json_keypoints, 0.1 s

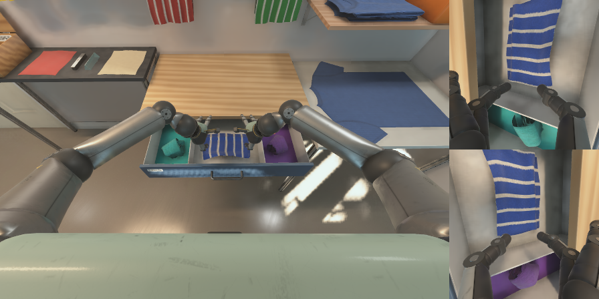R 603 -103 802, 41 21 -89, 91 1 42, 44, tips 0 -32 145, 23 103 129, 0 30 147, -23 102 130. L 600 88 798, 41 -21 -89, -91 -1 -41, 44, tips 0 32 145, 23 -102 129, 0 -30 147, -23 -102 129. Base. Head 0 57. Camera 125 0 1450, 54 0 -84, 0 -100 0
{"right": {"points": [553.4, -128.1, 908.4, 573.4, -103.3, 788.3, 631.8, -102.4, 815.5], "thumb": [0.0, -31.9, 145.4], "index": [23.0, 102.6, 129.0], "middle": [0.0, 30.2, 146.8], "ring": [-23.0, 102.3, 129.5]}, "left": {"points": [550.8, 112.6, 904.4, 570.3, 87.6, 784.3, 628.9, 88.1, 810.9], "thumb": [0.0, 31.8, 145.0], "index": [23.0, -102.4, 128.9], "middle": [0.0, -30.2, 146.7], "ring": [-23.0, -102.4, 129.0]}, "base": [0.0, 0.0, 0.000], "head": [0.001, 1.002]}

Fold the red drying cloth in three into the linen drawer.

{"right": {"points": [551.7, -127.1, 911.7, 573.6, -102.4, 791.9, 631.8, -101.5, 820.1], "thumb": [0.0, -31.2, 145.3], "index": [23.0, 102.8, 129.2], "middle": [0.0, 30.3, 146.8], "ring": [-23.0, 101.8, 130.0]}, "left": {"points": [549.2, 112.5, 907.7, 570.6, 87.5, 787.9, 628.8, 88.0, 815.5], "thumb": [0.0, 31.8, 144.9], "index": [23.0, -103.0, 128.6], "middle": [0.0, -30.3, 146.6], "ring": [-23.0, -103.0, 128.6]}, "base": [0.1, 0.0, 0.000], "head": [0.001, 1.000]}
